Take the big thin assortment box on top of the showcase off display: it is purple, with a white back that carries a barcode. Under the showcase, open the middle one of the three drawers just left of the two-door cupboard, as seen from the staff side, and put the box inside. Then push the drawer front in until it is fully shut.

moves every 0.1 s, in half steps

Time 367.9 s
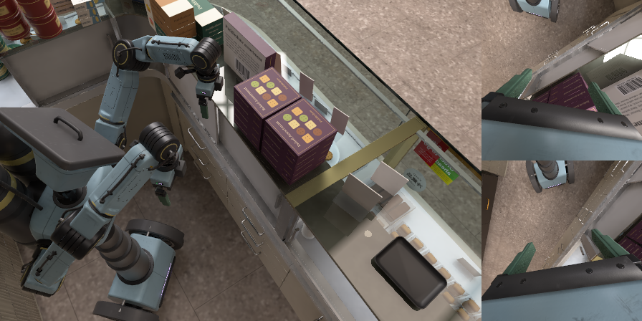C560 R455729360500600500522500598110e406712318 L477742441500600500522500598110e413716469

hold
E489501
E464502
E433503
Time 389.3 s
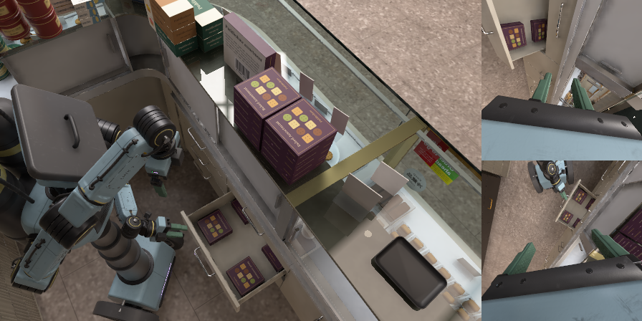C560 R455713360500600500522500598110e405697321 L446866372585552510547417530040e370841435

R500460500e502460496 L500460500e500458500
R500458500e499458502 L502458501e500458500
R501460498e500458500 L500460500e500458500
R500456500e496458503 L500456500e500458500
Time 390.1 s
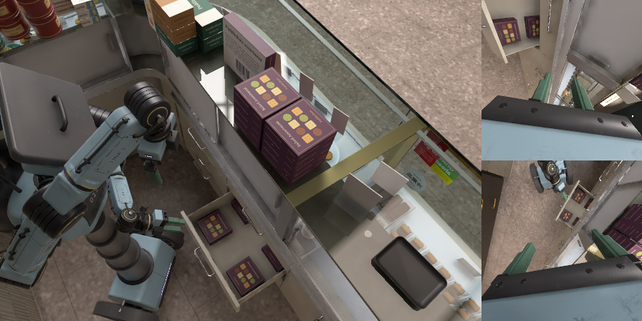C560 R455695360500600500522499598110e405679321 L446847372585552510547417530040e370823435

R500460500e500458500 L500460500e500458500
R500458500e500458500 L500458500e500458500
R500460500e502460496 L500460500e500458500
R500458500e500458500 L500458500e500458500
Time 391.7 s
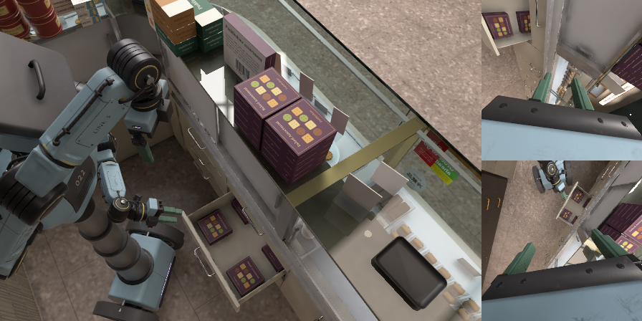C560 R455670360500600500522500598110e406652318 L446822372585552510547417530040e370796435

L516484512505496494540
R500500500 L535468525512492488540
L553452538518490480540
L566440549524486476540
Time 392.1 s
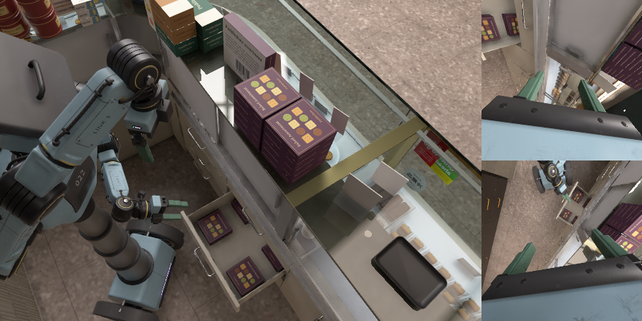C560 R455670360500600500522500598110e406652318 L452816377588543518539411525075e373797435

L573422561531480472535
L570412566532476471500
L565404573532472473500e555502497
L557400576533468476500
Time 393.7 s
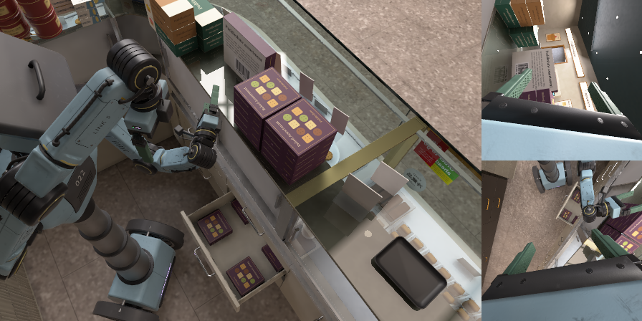C560 R455670360500600500522500598110e406652318 L478734448506490599534407489110e422788414

L530442596458472533500e606416453
L539448596450484532500
L543454600447492528500
L545460605446498525500e600376509
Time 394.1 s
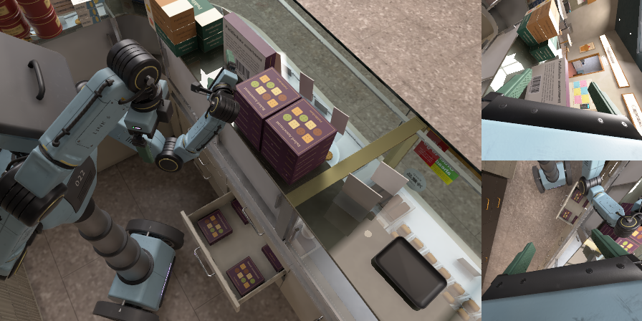C560 R455670360500600500522499598110e406652318 L485722469488525596554421527110e446767408

L546470608444504520500e586368519
L545482605441510517500e571366542
L541494606441514512500e557368567
L538506606438516509500e540362570
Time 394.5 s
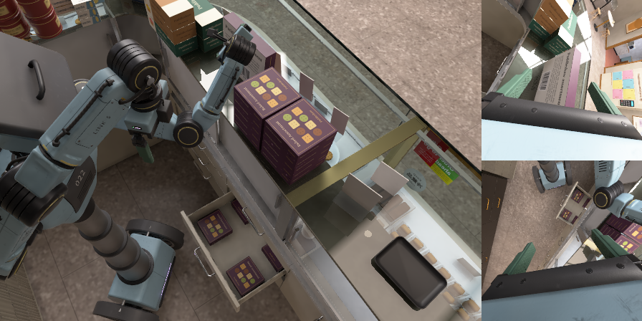C560 R455670360500600500522499598110e406652318 L493718490485558580564444552110e462738417

L540520598438520504500e523368582
L538526589441522499500e503384601
L534534578443524493500
L530538567445524485500
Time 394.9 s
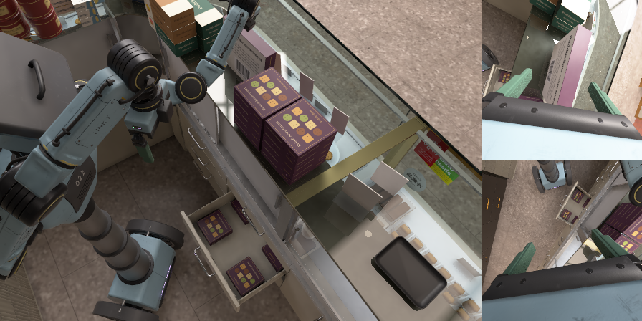C560 R455670360500600500522499598110e406652318 L501723510493587548574472562110e463712438

L523534555451522481500
L515528543460518481500
L509520528471512482500
L504512520480506486500
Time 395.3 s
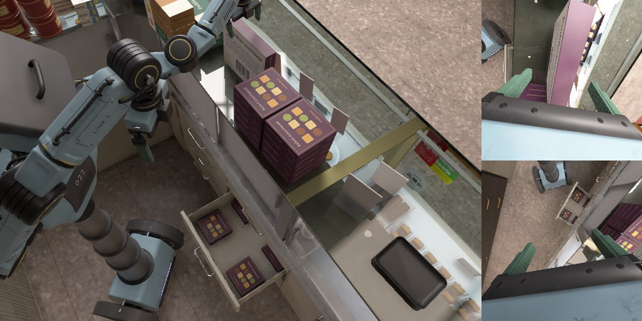C560 R455670361500600500522500598110e406652318 L505730521510598514580484557110e456702458

L502506510490504493500
hold
hold
hold
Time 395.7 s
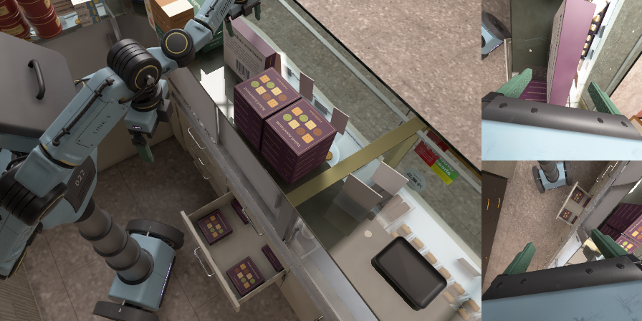C560 R455670360500600500522500598110e406652318 L505731522514599509581484556110e454701461

L502516501500498500500
L504534500
L505548498499498502500
L506554496
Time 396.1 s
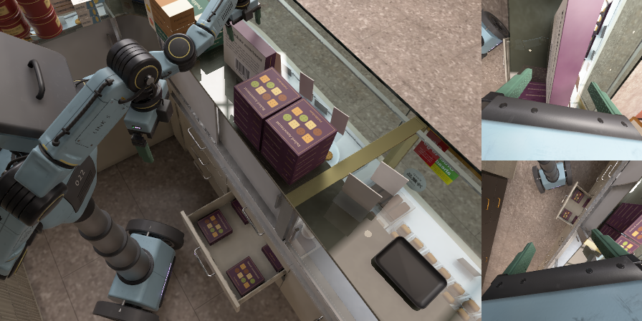C560 R455670360500600500522500598110e406652318 L506737522513599509580484557110e455705460

L508556497499498502500
L506554496
L500546496496498503500
L496538494496498503500
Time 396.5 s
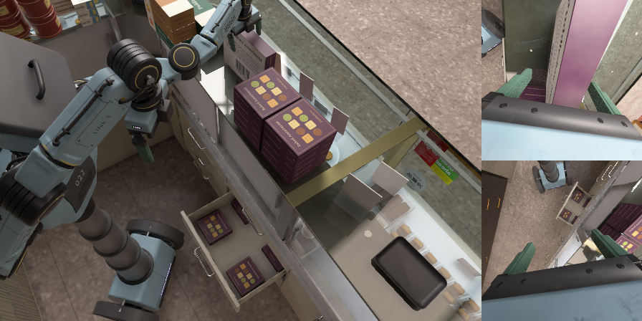C560 R455670360500600500522500598110e406652318 L507749521512599508580486558110e457713459

L489524490497498505500
L486508487497500505500
L491500491
hold
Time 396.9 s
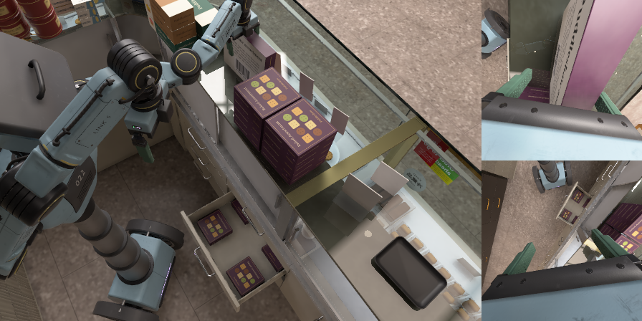C560 R455670360500600500522500598110e406652318 L505752519509599506580489559110e458715456

hold
hold
L500500500500500500492
hold
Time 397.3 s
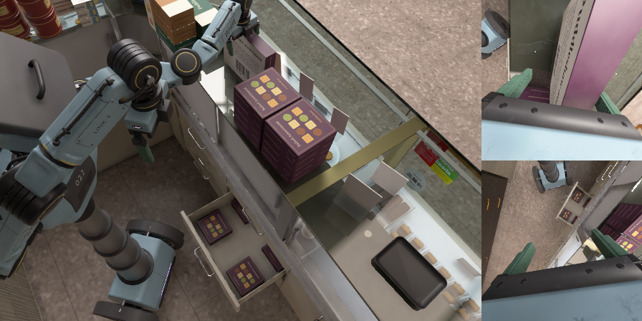C560 R455670360500600500522500598110e406652318 L505752519509599506580489559103e458715456

L500500500500500500492
L500500500
L500500500500500500492
hold
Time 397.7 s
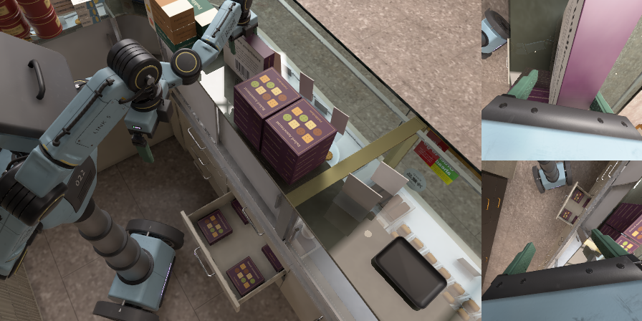C560 R455670360500600500522500598110e406652318 L505752519509599506580489559087e458715456

L500500500500500500492
hold
L500500500500500500492
hold
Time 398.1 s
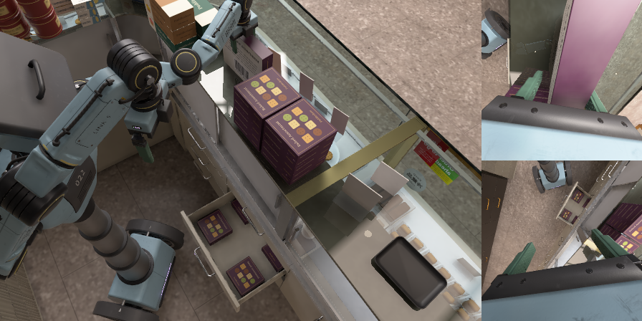C560 R455670360500600500522500598110e406652318 L505752519509599506580489559071e458715457

L500500500500500500492
hold
L500500500500500500492
hold
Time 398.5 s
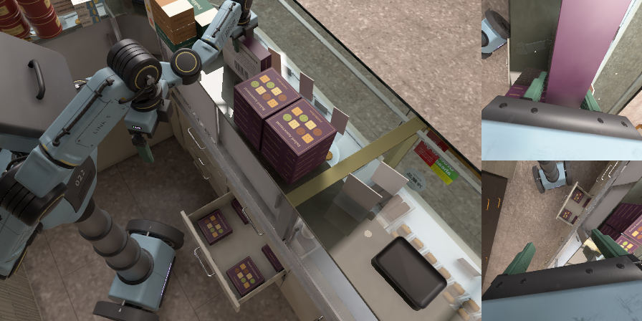C560 R455670360500600500522500598110e406652318 L505752519509599506580490559055e458715457

L500500500500500500492
hold
L498500499500500500492
L498500499
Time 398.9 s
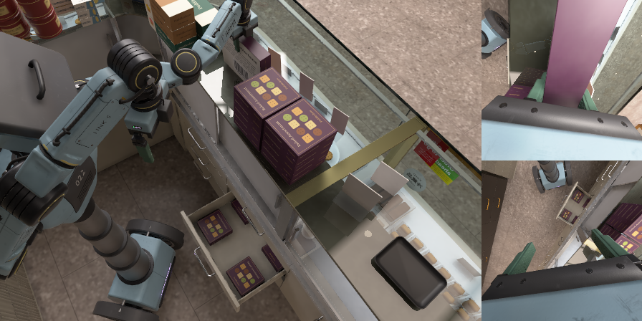C560 R455670360500600500522500598110e406652318 L505752519509599506580489559049e458715456

L498498499500500500492
L495484497
L486466496e504478491
L472456489
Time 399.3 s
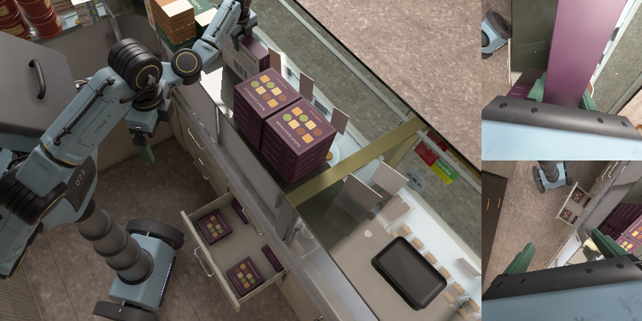C560 R455670361500600500522500598110e406652318 L503749519508599506580490559049e458714455

L454452480
L441466479e516496452
L438480482e515488450
L450490485e511482459
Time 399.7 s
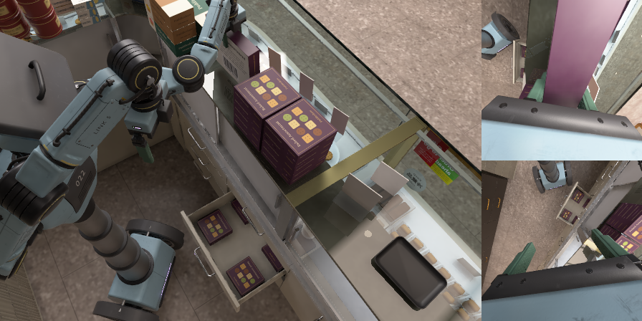C560 R455670360500600500522500598110e406653318 L492743515509599506580489559049e462713445

L463492489e507482472
L481494493e502486486
Le500494496
hold
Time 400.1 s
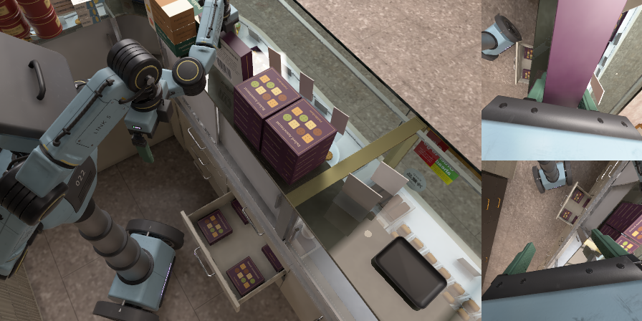C560 R455670360500600500522500598110e406653318 L487742514509599506580489559049e463710442

hold
L495476496509496500500e503484479
L489452490517488501500e503472455
L487426481529482500500e507476443
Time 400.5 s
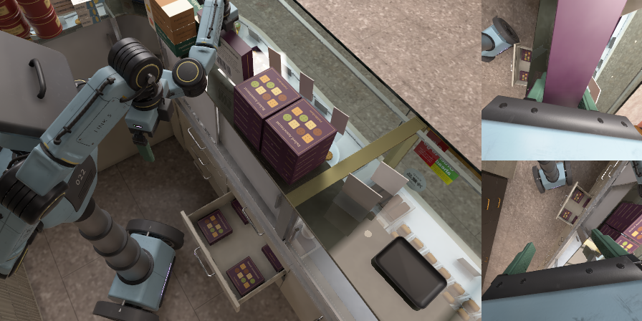C560 R455670361500600500522500598110e406652318 L487738513507599513577486562049e463707437

L486410473536478499500e507490435
L488400465543476494500e504502416
L490400460547474489500e502512417
L497408454548474483500e497524412
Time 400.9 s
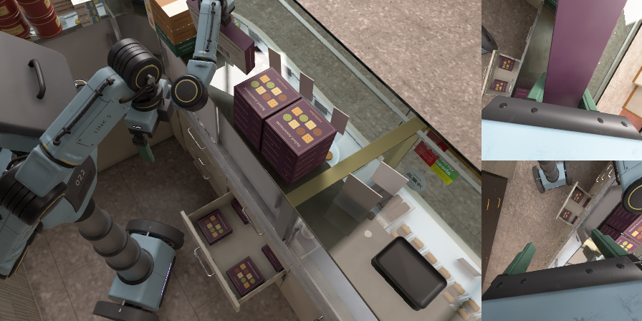C560 R455670361500600500522500598110e406652318 L484718506506590544564463567049e464708420

L502420454547478480500
L508432455549482476500e493558435
L515448458550486475500
L526462464549490470500
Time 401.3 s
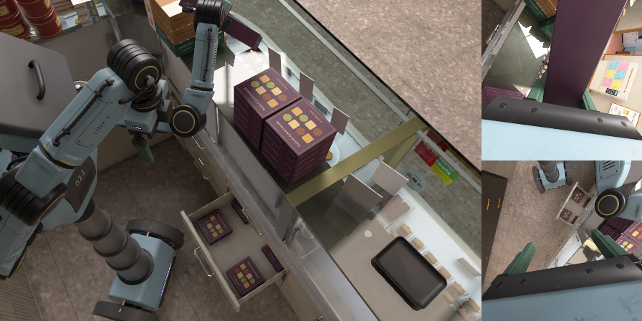C560 R455670360500600500522500598110e406652318 L486703497511566574546430555049e463719405

L532472469549494470500
L538484471548500469500
L544490472548506468500
L548496469545512466500
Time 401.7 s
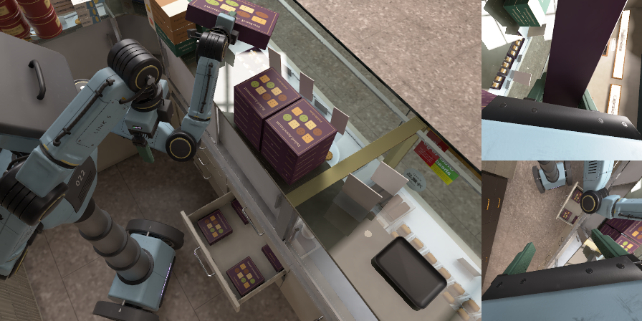C560 R455670360500600500522500598110e406652318 L495700490523532592525407526049e458739398

L548502463543518465500
L546504453540524466500e451604506
L544506443538530467500e446602516
L537506436533534467500e441598532
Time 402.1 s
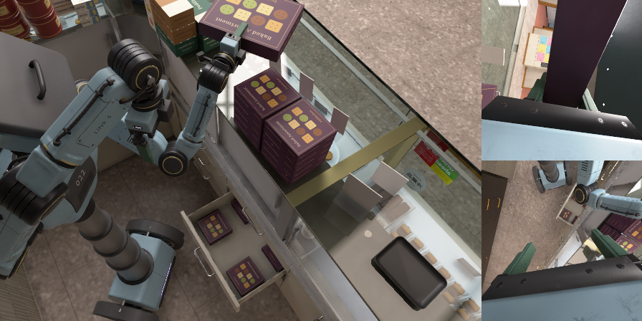C560 R455670360500600500522500598110e406652318 L506701480544496590502400495049e447761398

L533510425529538467500e436590532
L527512415525542470500e434576522
L519512407522544473500e432566517
L511514397518548475500e431560520
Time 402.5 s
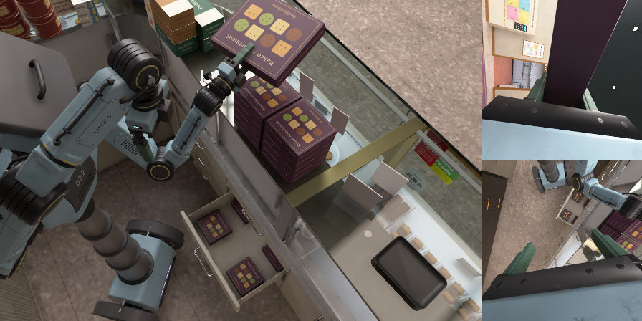C560 R455670360500600500522500598110e406652318 L512705462566469568475405481049e432779403

L504518393515550478500e430556527
L495520389512550479500e430550536
L489520387511552481500e433544544
L483524381509554485500e435538553
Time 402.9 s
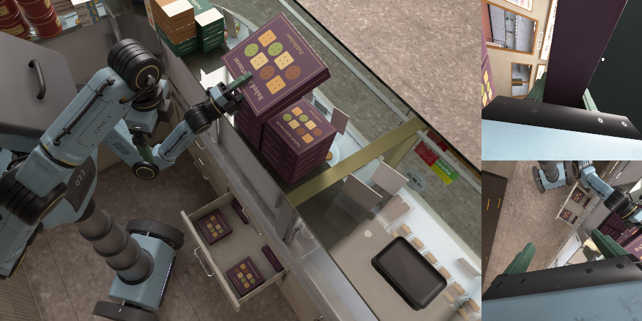C560 R455670360500600500522500598110e406652318 L512710437582455534456411488049e417790411

L475528380510554489500
L469534379508554493500
L464536384506554496500
L462542385504554500500
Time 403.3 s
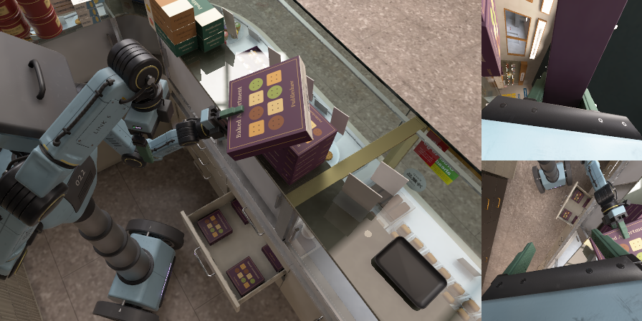C560 R455670360500600500522500598110e406652318 L506719410587451495451413504049e404795427

L460546388505554503500
L458554392506554507500
L456562397506554511500
L458570407506552516500
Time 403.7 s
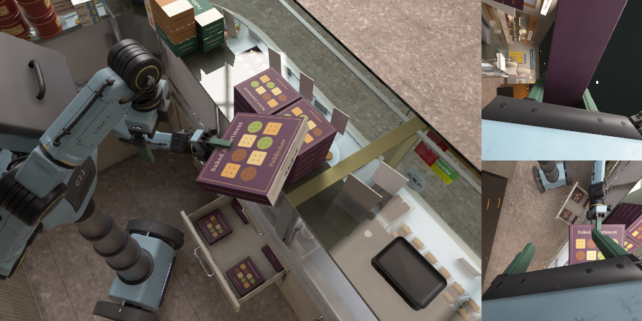C560 R455670360500600500522500598110e406652318 L497733385580459456464409520049e400793446

L460576415506548520500
L464586426508546526500
L470592442508542530500
L479600464510536536500
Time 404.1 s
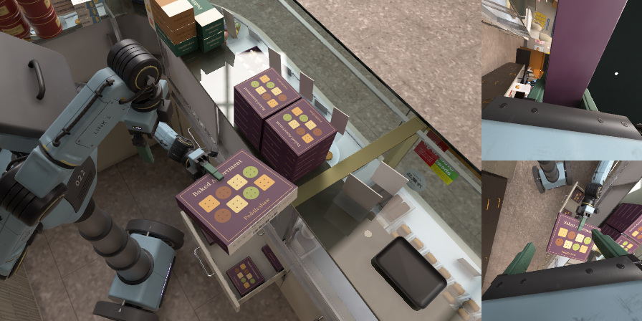C560 R455670360500600500522500598110e406652318 L488753368565480427494403522049e406784464

L488600483511528538500
L501592503512518536500
L510578516510510531500
L514554522507504523500
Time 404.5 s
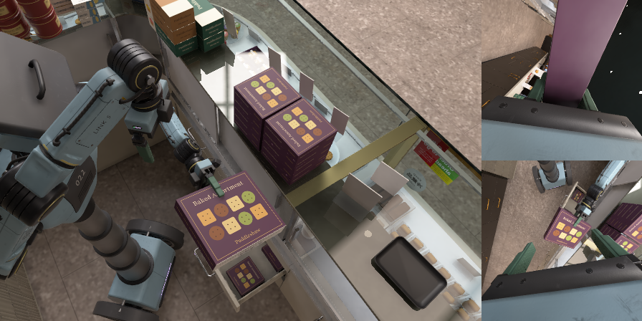C560 R455670360500600500522500598110e406652318 L487774367555505416527404512049e415771475

L512534521504500515500
L507514512
L503500504496500498500
hold
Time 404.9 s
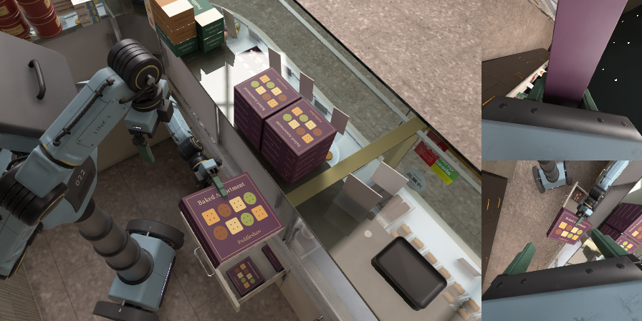C560 R455670360500600500522500598110e406652318 L488780370554511416535407510049e417767478

hold
hold
L500496500495500496500
R500502500 L500498500
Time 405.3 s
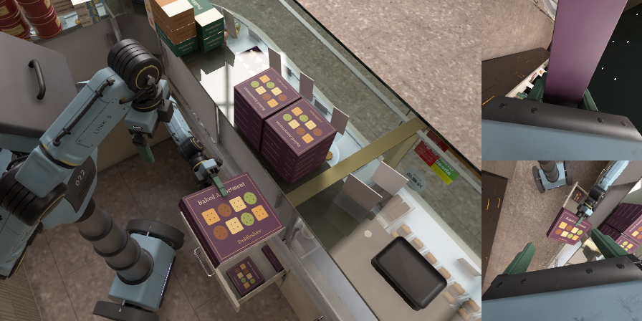C560 R455670360500600500522500598110e406652318 L488780370554510416534406510049e417767478

R498508499e499510502 L500504500e500510500
R498516499e499520502 L500512500e502518501
R499524502e501528503 L500522500e498530499
R499532502e501534503 L500528500e496540498
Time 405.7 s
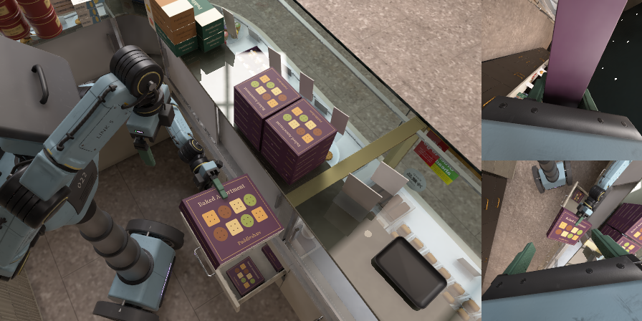C560 R455674360500600500522500598110e406656318 L488784370554510416534406510049e418770478

R498542499e498540499 L500538500e495548497
R498548499e498542495 L498544499e494552495
R498554499e499540488 L500550500e492554494
R500548500e501540494 L500544500e494550495
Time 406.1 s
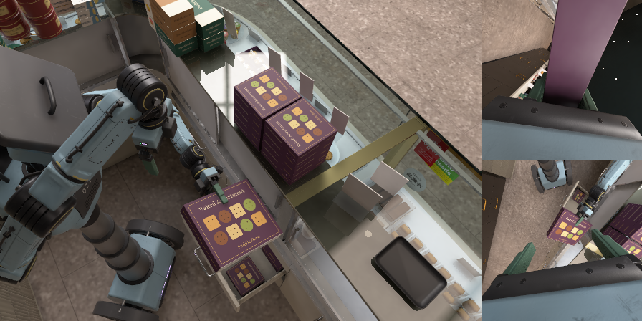C560 R455685360500600500522500598110e405664317 L488795370554510416534406510049e417780478

R500540500e501540498 L500538500e495546497
R499540502e500540500 L498536499e496546498
R497540501e499542502 L500536500e498544499
R498538499e499542502 L500534500e498544499
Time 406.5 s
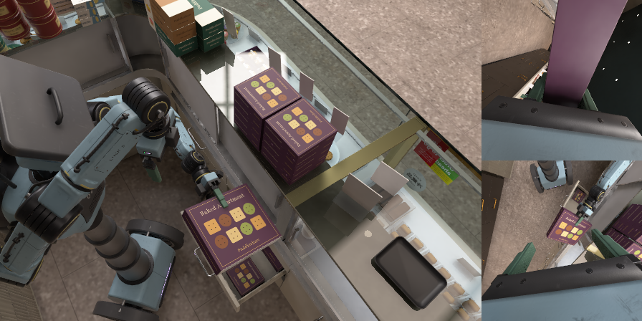C560 R455694360500600500522500598110e405673317 L488804370554510416534406510049e417789478

R500542500e500542500 L500536500e496546498
R500546500e501542498 L498542499e495548496
R498542499e500542500 L500540500e498546499
R498540499e500542500 L500538500e498544499
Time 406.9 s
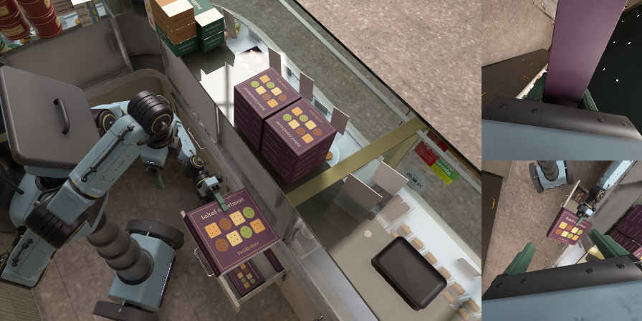C560 R455703360500600500522500598110e405683317 L488813370554510416534406510049e418797478

R499540502e501542503 L500534500e498542499
R499542502e500542500 L499538497e499544497
R498540499e500542500 L499536497e501542498
R498540499e500542500 L500538500e500542500
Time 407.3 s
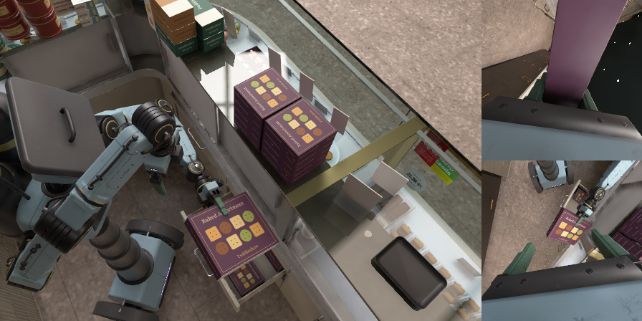C560 R455712360500600500522500598110e405692317 L488822370554510416534406510049e419805478

R500538500e501542503 L500534500e500540500
R499540502e500540500 L498536499e498542499
R499542502e500540500 L501534498e496544498
R498540499e500540500 L499536497e496546498
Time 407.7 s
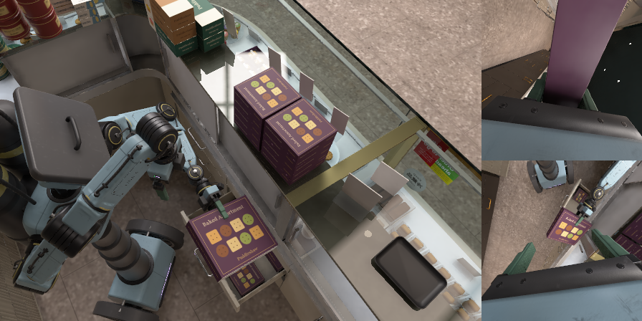C560 R455721360500600500522500598110e406701317 L488831370554510416534406510049e420812479

R498536499e499540502 L499534497e496544498
R498538499e500540500 L499534497e496546498
R500542500e500540500 L501534498e495548497
R500542500e500540500 L500534500e493550497
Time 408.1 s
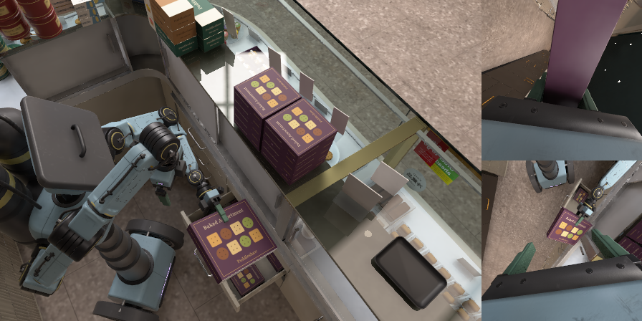C560 R455730360500600500522500598110e405709317 L488840370554510416534406510049e421820479

R500540500e500542500 L500536500e493552497
R497536501e501542503 L499534497e495548497
R497530501e500542509 L499526497e500540500
R500524500e501536512 L499516497e500534500
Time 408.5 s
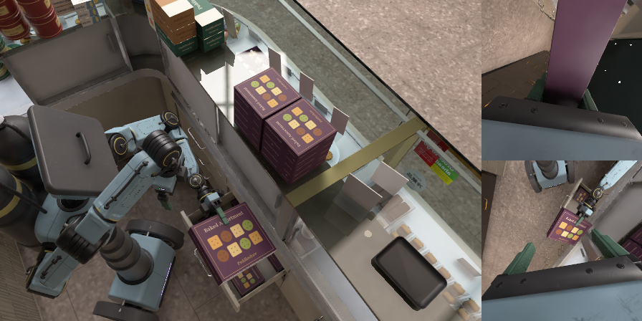C560 R455737360500600500522500598110e406718318 L488847371554510416534406510049e422827480

R500512500e501520507 L499506497e459570483
Re500506500 Le457562480
Le460552481
hold
